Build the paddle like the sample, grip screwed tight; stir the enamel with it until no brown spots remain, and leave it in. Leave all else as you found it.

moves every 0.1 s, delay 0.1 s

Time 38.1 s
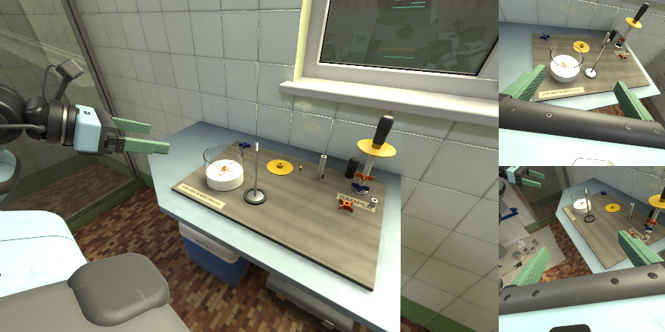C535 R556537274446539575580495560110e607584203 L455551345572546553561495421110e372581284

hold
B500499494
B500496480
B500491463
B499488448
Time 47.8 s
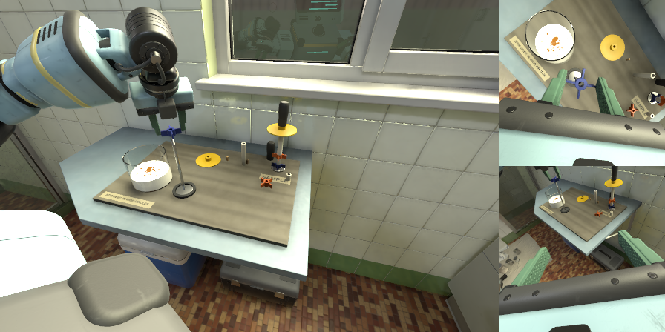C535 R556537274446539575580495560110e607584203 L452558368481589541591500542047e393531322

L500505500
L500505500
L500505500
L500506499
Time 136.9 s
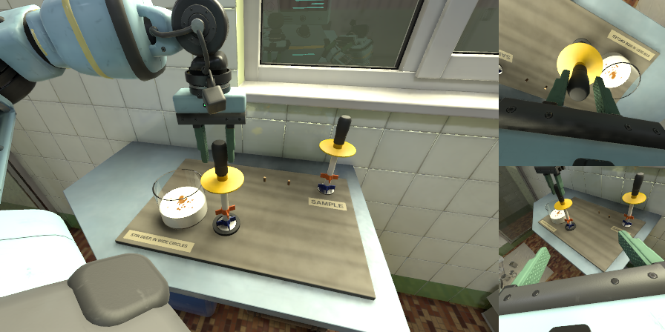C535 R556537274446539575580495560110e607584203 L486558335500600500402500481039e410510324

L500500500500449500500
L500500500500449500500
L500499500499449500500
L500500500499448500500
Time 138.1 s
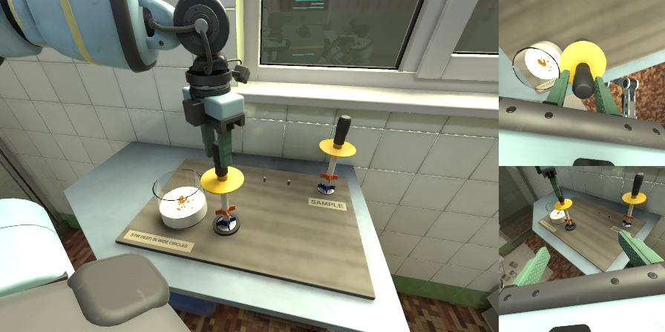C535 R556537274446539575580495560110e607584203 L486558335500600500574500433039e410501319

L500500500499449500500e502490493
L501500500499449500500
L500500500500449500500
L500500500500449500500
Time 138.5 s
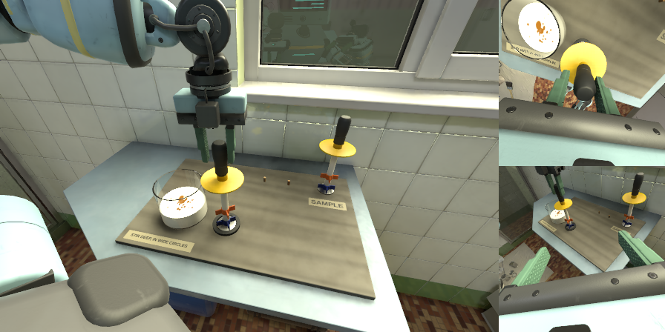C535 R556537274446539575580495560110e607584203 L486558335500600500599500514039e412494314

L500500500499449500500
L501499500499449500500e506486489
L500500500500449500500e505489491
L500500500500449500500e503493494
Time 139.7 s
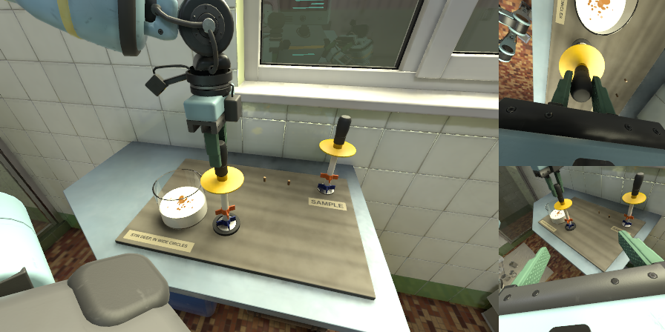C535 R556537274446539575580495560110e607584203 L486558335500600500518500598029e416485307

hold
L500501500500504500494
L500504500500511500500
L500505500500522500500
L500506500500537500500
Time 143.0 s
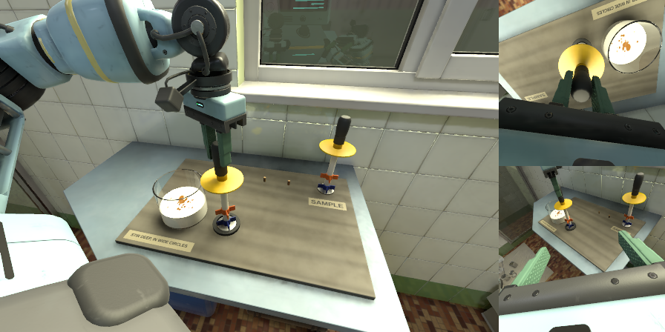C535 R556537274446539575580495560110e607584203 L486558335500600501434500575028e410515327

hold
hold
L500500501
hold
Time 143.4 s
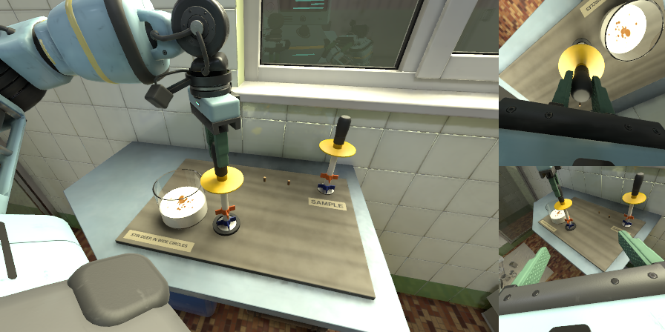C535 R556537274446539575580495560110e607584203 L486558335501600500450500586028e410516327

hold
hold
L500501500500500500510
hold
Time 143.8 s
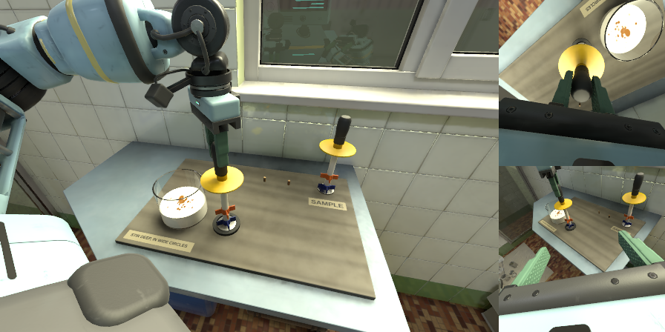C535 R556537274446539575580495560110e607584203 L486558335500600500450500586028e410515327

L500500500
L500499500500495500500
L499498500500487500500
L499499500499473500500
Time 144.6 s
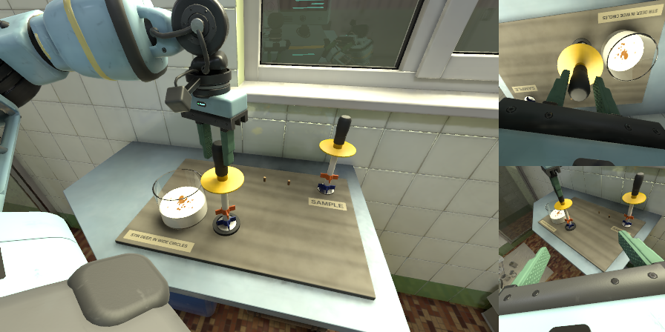C535 R556537274446539575580495560110e607584203 L486558336500600500407500536038e410513326

L500500500499448500500
L500500500499449500500
L500500499499449500500e500496498
L500500500500448500500
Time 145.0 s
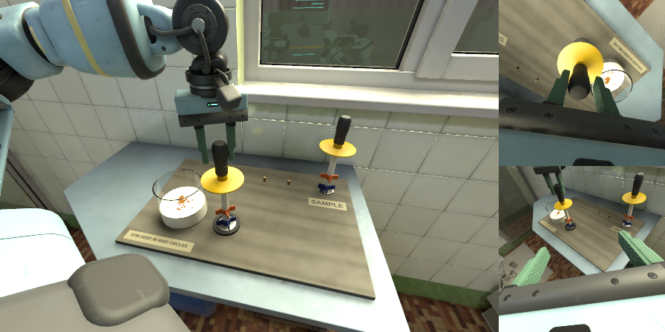C535 R556537274446539575580495560110e607584203 L486558335500600500405500469038e410511325

L500500500500448500500
L500500500499449500500
L500500500499449500500
L500500500500449500500e500495497
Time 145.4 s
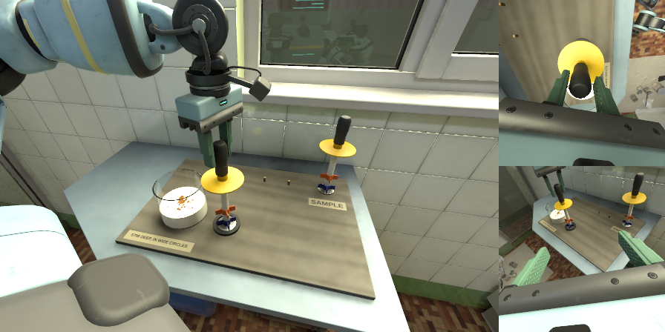C535 R556537274446539575580495560110e607584203 L486558335500600500454500411038e410508323

L500500500500449500500
L500500500499448500500
L501500500499448500500
L500500500500449500500
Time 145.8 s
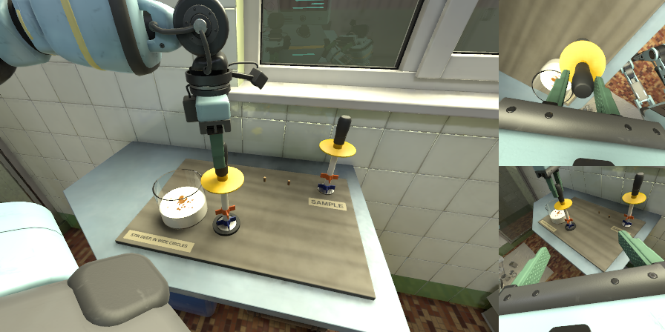C535 R556537274446539575580495560110e607584203 L486558335500600500530500404038e410505321

L500500500500449500500e501491494
L500500500499449500500
L500500500499449500500
L500499500500448500500
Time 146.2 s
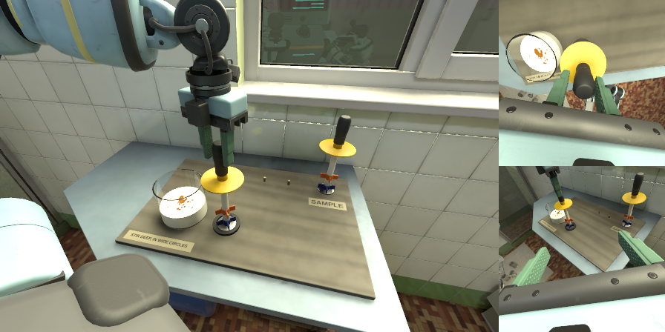C535 R556537274446539575580495560110e607584203 L486558336500600500592500461038e411498317

L500500500500448500500e503488492
L500500500499449500500
L501500500499449500500
L501500500500449500500
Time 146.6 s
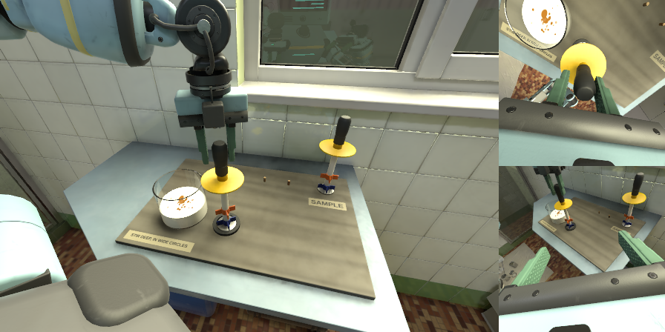C535 R556537274446539575580495560110e607584203 L486558335500600500596500528038e412494314

L500500500500449500500
L500500500499448500500e507485487
L500500500499449500500
L500500500500464500500
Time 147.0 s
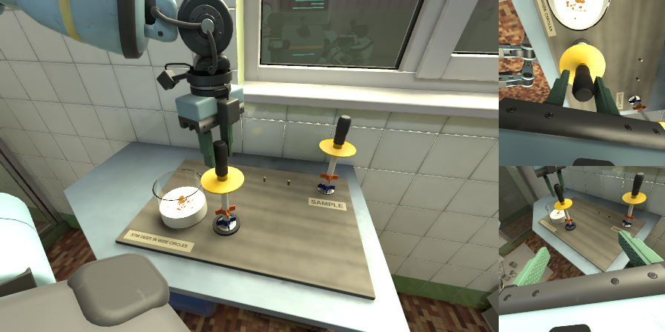C535 R556537274446539575580495560110e607583203 L486558335500600500540500591038e416485307

L500499500500485500500
hold
hold
L500501500500501500486
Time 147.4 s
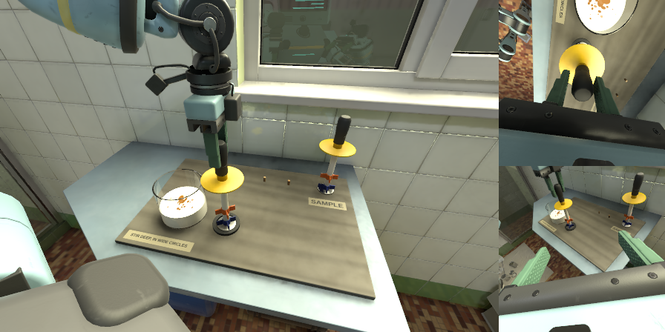C535 R556537274446539575580495560110e607583203 L486558335500600500518500598038e417483306

hold
hold
hold
hold
L500502500500505500494e496507507
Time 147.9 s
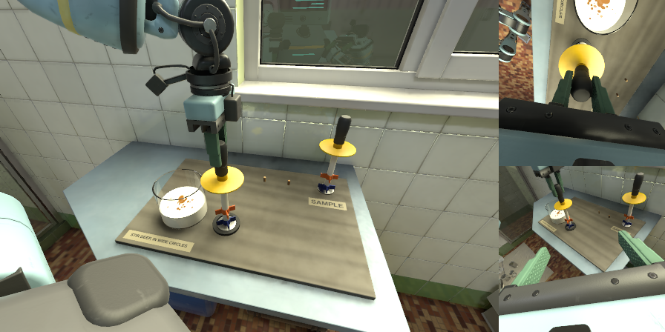C535 R556537274446539575580495560110e607583203 L486558335500600500519500598029e417484306

L500504500500513500500e492515514
L499505500500527500500e491519516
L499505500500542500500e491519516
L500505500500550500500e493518515
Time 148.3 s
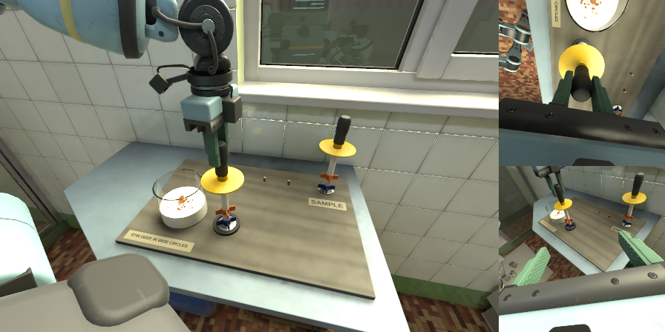C535 R556537274446539575580495560110e607584203 L486558336500600500540500592029e414488310

L500505500501551501500e495517513
L499505500501552500500
L499505500500552500500
L499505500500552500500
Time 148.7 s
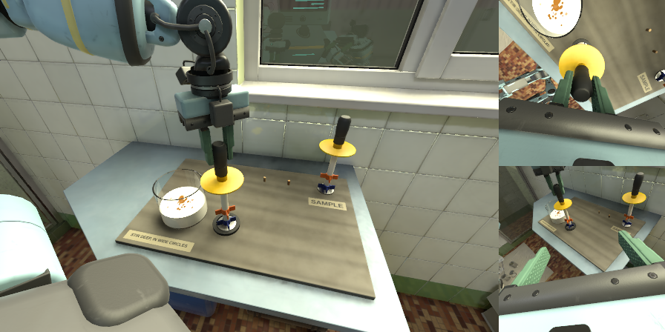C535 R556537274446539575580495560110e607584203 L486558336500600500595500531029e411497316

L499505500500551500500
L499505500500552500500
L499506500501552500500
L500506500501552500500
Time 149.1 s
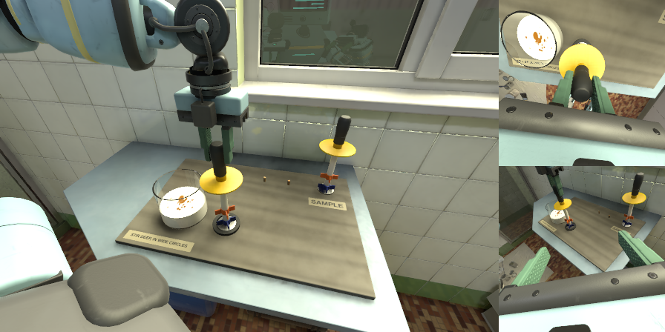C535 R556537274446539575580495560110e607584203 L486558336500600500590500456029e410502319

L500506500500552501500
L499506501500552501500
L499506501500552500500
L499506500500551500500
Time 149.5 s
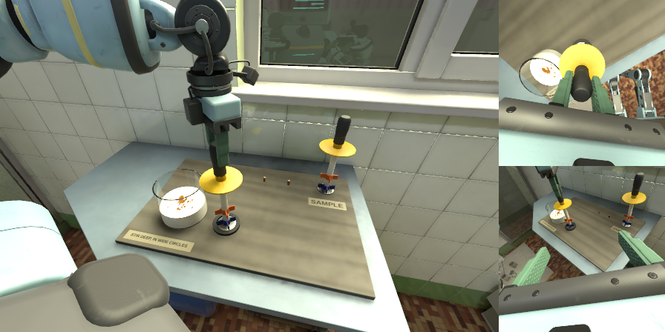C535 R556537274446539575580495560110e607584203 L486558336500600500534500406029e410505322

L499506500500551500500
L499506500500552500500
L499506500500552500500e499513507
L499506500500552500500
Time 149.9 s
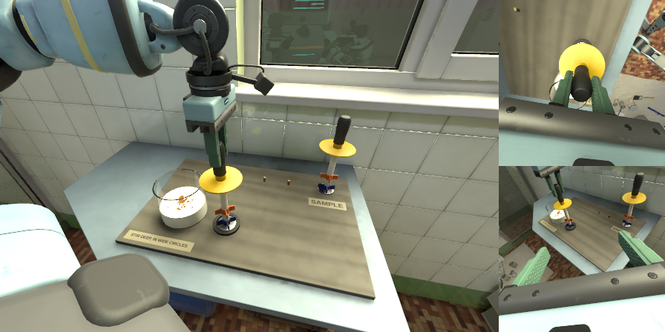C535 R556537274446539575580495560110e607584203 L486558336500600501468501405029e410507323

L499506501500552501500
L499506501500552501500
L499506500500552501500
L499506500500552501500
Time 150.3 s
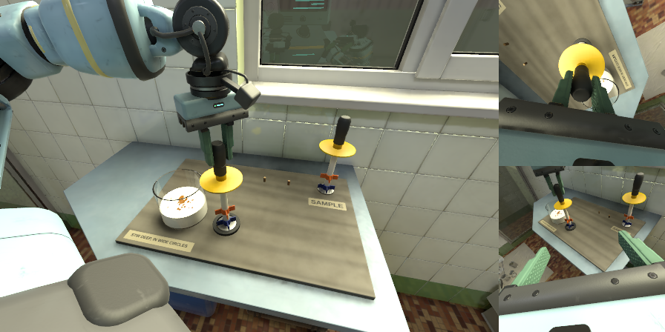C535 R556537274446539575580495560110e607584203 L486558336500600501411501455029e410511325

L499505501500552501500e500510505
L499505501500552501500
L499505501500551501500
L499505500500551501500
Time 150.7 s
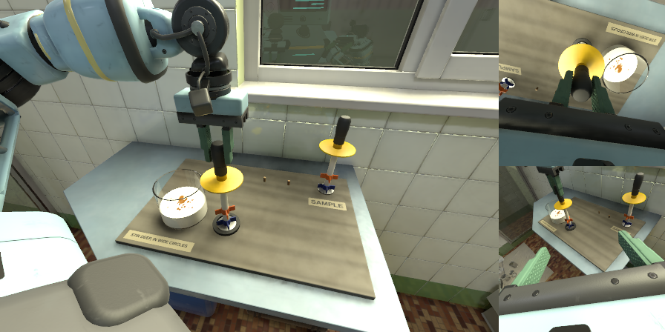C535 R556537274446539575580495560110e607584203 L486558335501600501405500530029e410514326

L499505500500551501500
L499505501500537501500
L500505501500516500500
L500505501500504500500
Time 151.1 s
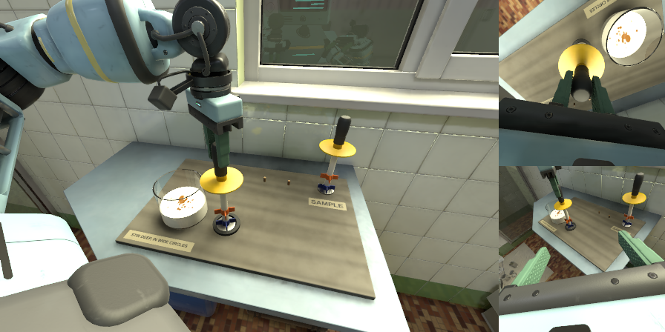C535 R556537274446539575580495560110e607584203 L486558335500600500444500583029e410515327

hold
L500505501499501500490
L500509501500506500500
L500514501500514500500
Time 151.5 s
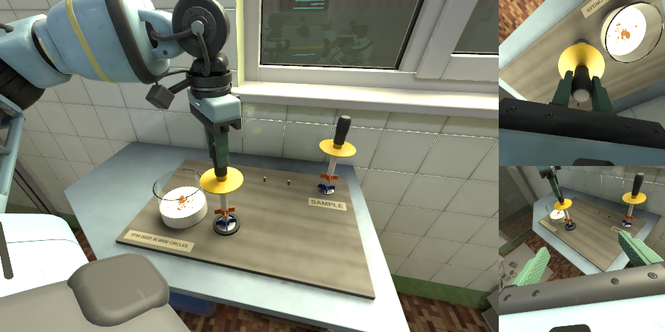C535 R556537274446539575580495560110e607584203 L486558335500600500447500585029e410515327

L500516502500520500500
L500515502499522500500
L500515502499517500500
L500515501500509500500
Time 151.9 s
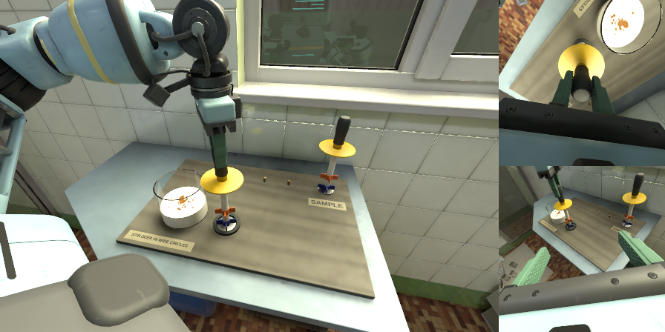C535 R556537274446539575580495560110e607584204 L486559336500600501469500595028e410516328

hold
hold
L499507502499501500500
L499498501499499500500
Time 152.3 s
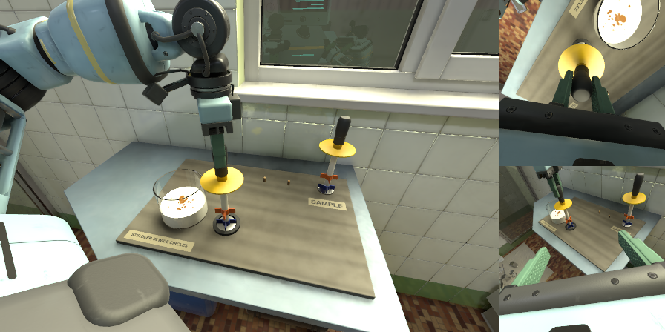C535 R556537274446539575580495560110e607584204 L486558336500600501476499597028e410516328

L497480500499495499500
L493460498500492496500
L489449497500489493500
L484448499499486492500e486497491
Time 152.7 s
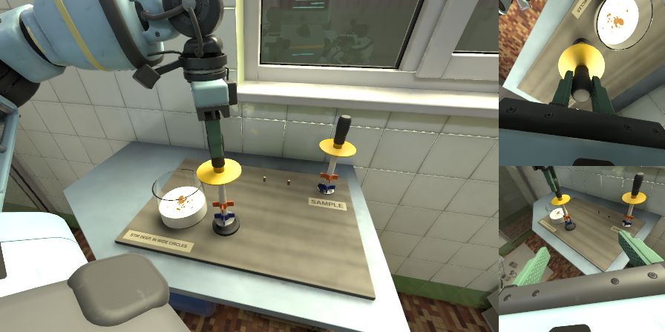C535 R556537274446539575580495560110e607584203 L484547335504600500468501595028e407512324

L476454503499484492500
L468463507500483493500
L459477511499483496500
L453490515498483498500
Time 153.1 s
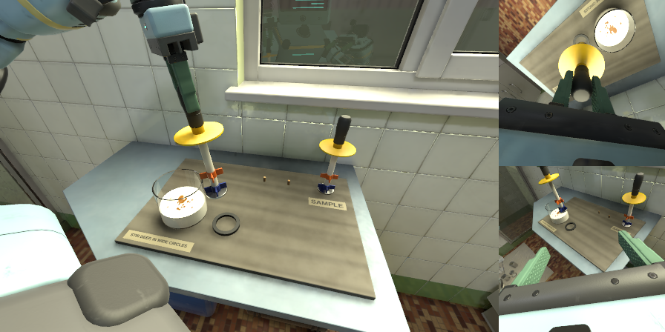C535 R556537274446539575580495560110e607583203 L474530336515599501449506586028e401513321

L458499516498485500500e478516491
L465501514498488500500e480507487
L474506511498490501500e483504487
L483515508499490503500e489509494
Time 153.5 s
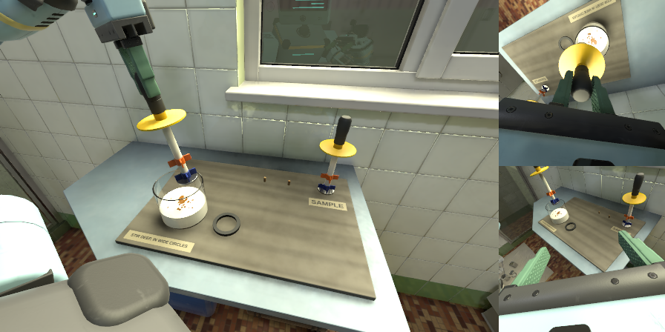C535 R556537274446539575580495560110e607584203 L456528343516599502431510572028e391520316

L494525506499490505500e495511500
L505533504499490506500
L511537502498491506500
L512537501498492506500
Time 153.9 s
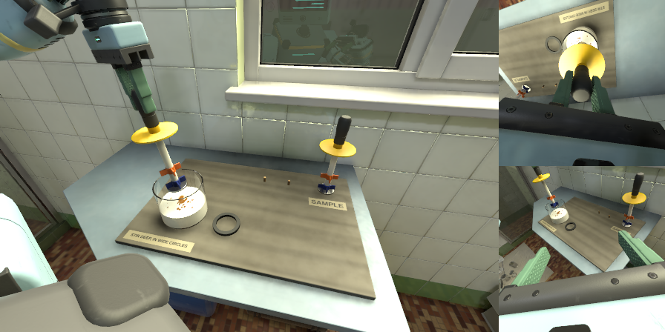C535 R556537274446539575580495560110e607583203 L453538345509600502420506560028e388523316

L510533501499493505500
L507524501499494504500
L504514500
L502506500500499501500
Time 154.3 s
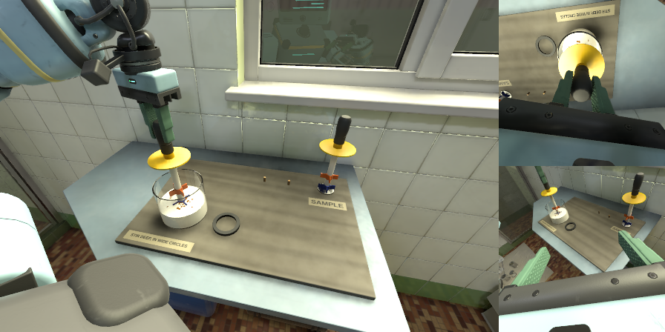C535 R556537274446539575580495560110e607583203 L457553346500600500414500551028e390524318

hold
hold
L498501504
L498503508
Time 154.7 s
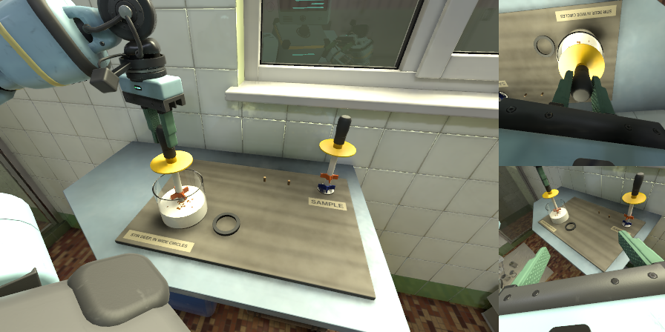C535 R556537274446539575580495560110e607583203 L458554346500600500414500550028e390524318

L504502510
L511500508
L515499499
L515499490
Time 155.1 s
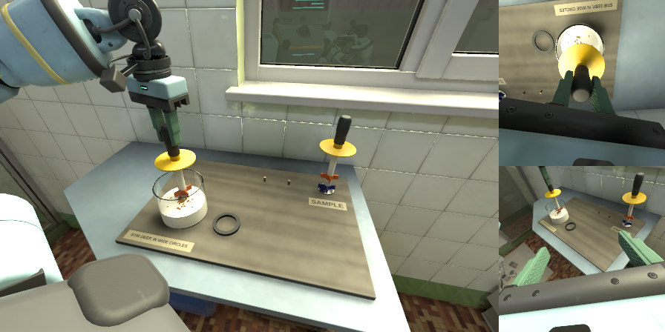C535 R556537274446539575580495560110e607583203 L459555349500600500414500550028e392522318

L507499483
L497500479
L487500482
L481499489
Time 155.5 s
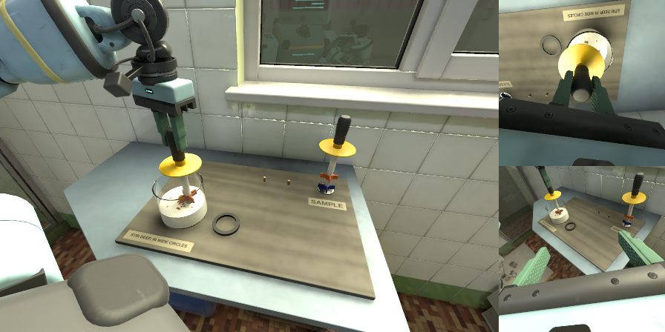C535 R556537274446539575580495560110e607583203 L461555342500600501414500550028e390523318

L479499499
L480500508
L486500516
L493499521
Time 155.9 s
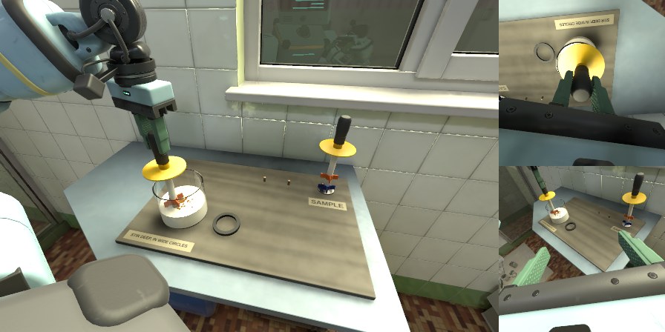C535 R556537274446539575580495560110e607584203 L453555343500600500414500550028e387531317

L504499521
L513499518
L519499510
L522499501
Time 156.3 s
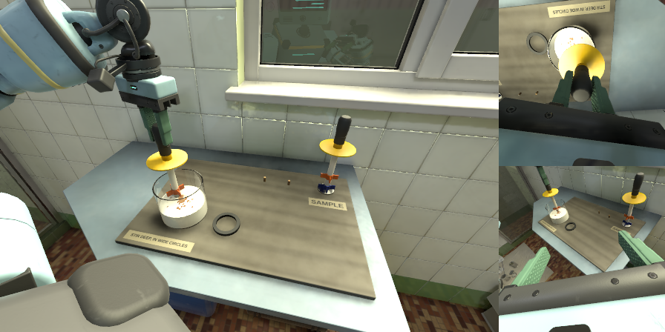C535 R556537274446539575580495560110e607583203 L455555350500600500414500550028e390526318

L520499491
L515499484
L506500479
L497500478
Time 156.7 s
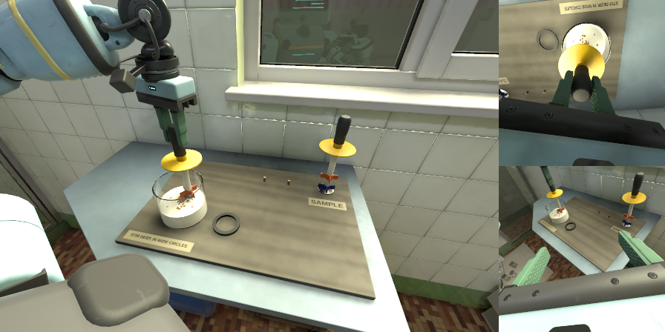C535 R556537274446539575580495560110e607583203 L463555347500600501414499550028e393519318

L487499483
L480499489
L478500499
L480500508
